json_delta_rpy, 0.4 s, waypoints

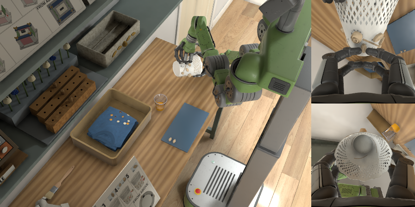R 437 -247 161, 57 81 13, -53 49 -69, 112, tips 18 -65 147, 18 64 147, -18 64 147, -18 -62 147. L 497 -166 229, 20 27 -94, -81 58 0, 7, tips 18 12 131, 18 -11 131, -18 -6 130, -18 6 130. Base. Camera -22 1138 1606, 28 -55 -78, -87 -49 3

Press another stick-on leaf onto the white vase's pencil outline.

{"right": {"position": {"x": 0.0, "y": 0.9, "z": 0.9}, "rotation": {"roll": 0.2, "pitch": -0.2, "yaw": 0.1}, "grip": 0.77, "thumb": {"thumb_x": -0.7, "thumb_y": 26.0, "thumb_z": 3.0}, "index": {"index_x": 2.0, "index_y": -43.0, "index_z": 1.0}, "middle": {"middle_x": 2.0, "middle_y": -42.9, "middle_z": 1.0}, "ring": {"ring_x": 2.0, "ring_y": 36.1, "ring_z": 1.0}}, "left": {"position": {"x": -0.8, "y": 0.5, "z": 0.0}, "rotation": {"roll": 0.1, "pitch": 0.0, "yaw": 0.0}, "grip": 0.08, "thumb": {"thumb_x": 0.1, "thumb_y": 2.1, "thumb_z": 0.1}, "index": {"index_x": 0.0, "index_y": -2.0, "index_z": 0.0}, "middle": {"middle_x": 0.0, "middle_y": -2.3, "middle_z": 0.3}, "ring": {"ring_x": 0.0, "ring_y": 2.3, "ring_z": 0.3}}, "base": {"forward": -0.1, "left": 0.0, "turn_left": 0.0}}
